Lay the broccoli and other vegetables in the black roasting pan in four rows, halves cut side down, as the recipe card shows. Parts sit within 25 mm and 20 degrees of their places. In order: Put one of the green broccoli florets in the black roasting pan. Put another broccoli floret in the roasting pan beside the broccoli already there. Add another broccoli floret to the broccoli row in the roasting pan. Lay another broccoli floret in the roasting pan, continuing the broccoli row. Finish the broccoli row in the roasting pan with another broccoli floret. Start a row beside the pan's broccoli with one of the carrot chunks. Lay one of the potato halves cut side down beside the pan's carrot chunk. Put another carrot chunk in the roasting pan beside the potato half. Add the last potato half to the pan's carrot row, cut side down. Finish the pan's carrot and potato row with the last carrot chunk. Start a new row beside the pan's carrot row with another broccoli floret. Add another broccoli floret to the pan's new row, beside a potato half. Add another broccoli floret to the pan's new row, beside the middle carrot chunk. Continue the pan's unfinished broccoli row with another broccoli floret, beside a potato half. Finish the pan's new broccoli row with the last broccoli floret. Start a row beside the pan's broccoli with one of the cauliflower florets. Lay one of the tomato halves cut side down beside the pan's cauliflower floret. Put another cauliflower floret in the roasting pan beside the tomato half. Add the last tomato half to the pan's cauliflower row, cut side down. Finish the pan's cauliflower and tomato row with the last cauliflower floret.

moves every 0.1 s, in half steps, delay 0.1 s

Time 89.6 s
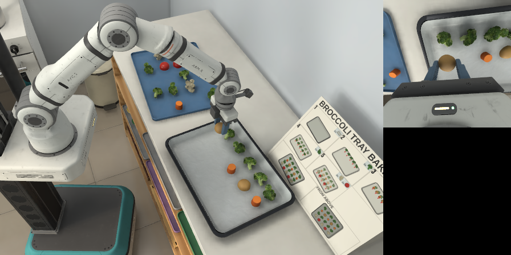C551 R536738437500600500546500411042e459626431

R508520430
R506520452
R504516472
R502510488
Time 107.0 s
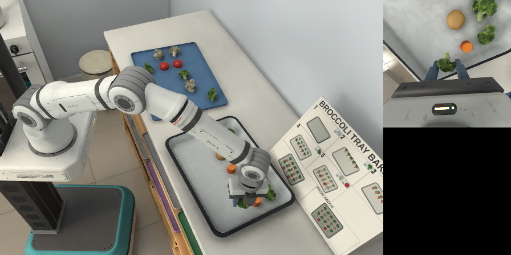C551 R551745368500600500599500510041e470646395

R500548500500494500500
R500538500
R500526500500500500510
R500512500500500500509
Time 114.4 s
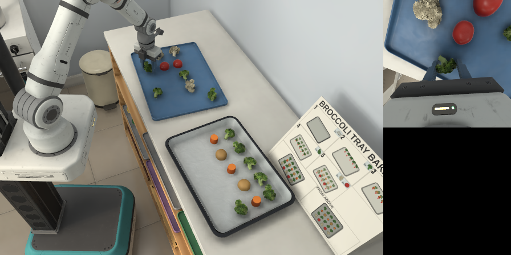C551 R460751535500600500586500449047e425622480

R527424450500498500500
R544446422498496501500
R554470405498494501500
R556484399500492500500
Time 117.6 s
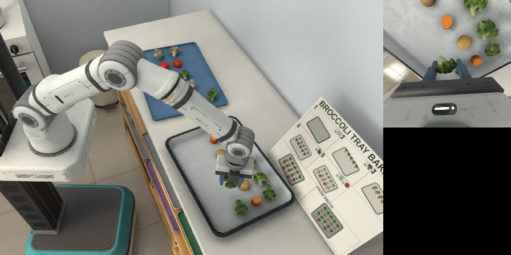C551 R542742384500600500600500490047e465634403

hold
hold
hold
R501520502
R499540503
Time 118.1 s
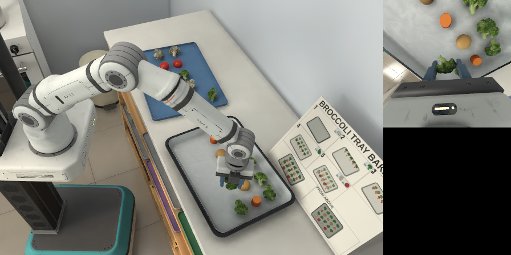C551 R542742384501600500600499490047e465635403

R498552501
R500548500
R500538500
R500526500500500500510
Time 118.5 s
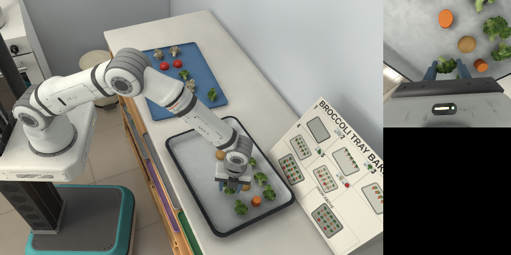C551 R542752384500600500600500490047e468639403

R500512500500500500509
R500504500
hold
hold
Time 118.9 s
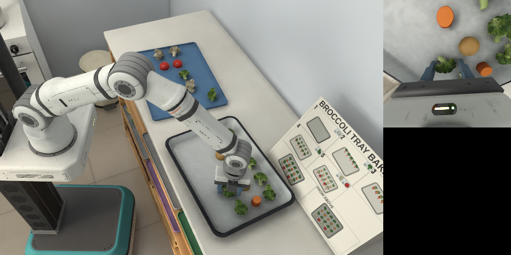C551 R542755384500600500600500490056e469641402

hold
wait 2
R500486500
R498466501
R496438510
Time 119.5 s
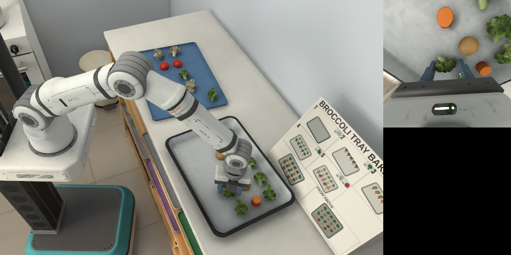C551 R542754384500600500600500490056e469641402

R492420527
R481430560
R473452587500504500507
R469472603501508502500
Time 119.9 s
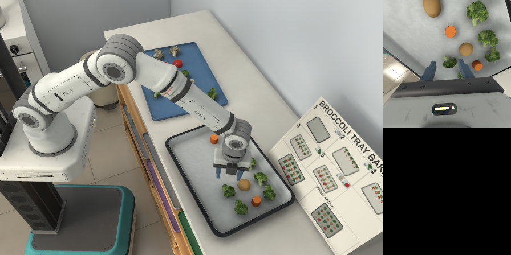C551 R539739395501600500599499489056e461629409

R468484608501510502500
R466494609500510500500
R467498610500510500500
R467500610501510502500
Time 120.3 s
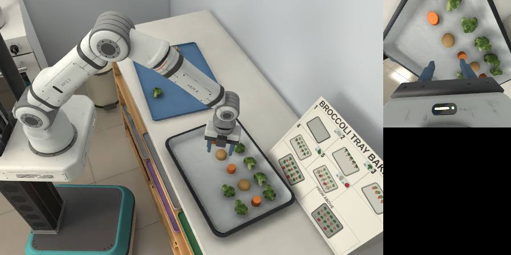C551 R533736416501600499598499483063e457624418

R467500610501510502500
R467500610502510499500
R466500609502510499500
R466500609501510502500
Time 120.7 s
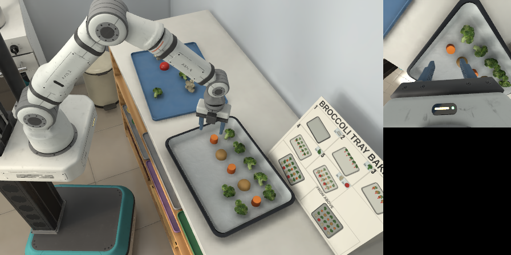C551 R525736442501600500597499474063e452620432

R467500610501510502500
R467500610500510500500
R466498609502510499500
R466498609503510501500
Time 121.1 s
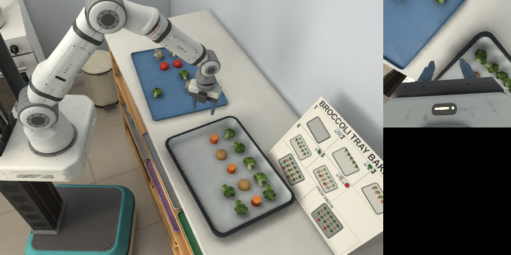C551 R519737463500600499595499468063e450619440

R467500610501510502500
R467500610500510500500
R465500611502510499500
R465500609503510501500
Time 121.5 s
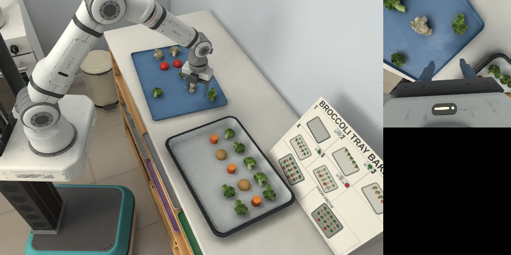C551 R512736486500600499592499461063e447620452

R466502609501508502500
R469506610500508500500
R468510608500510500500
R468514602502510499500
